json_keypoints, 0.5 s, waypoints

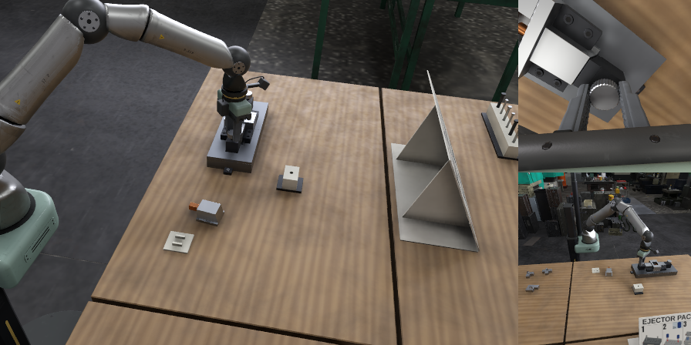R 430 -482 944, 0 1 -100, -75 -66 -1, 31. Base. Camera -638 -711 1713, 76 10 -64, 18 -98 5
{"arm": {"points": [430.6, -482.8, 1063.7, 449.4, -464.9, 943.9, 411.5, -498.5, 943.6]}, "base": [0.0, 0.0, 0.000]}

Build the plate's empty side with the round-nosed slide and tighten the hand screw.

{"arm": {"points": [431.9, -482.5, 1063.6, 450.6, -489.3, 943.5, 412.6, -474.2, 943.7]}, "base": [-0.2, 0.0, 0.000]}
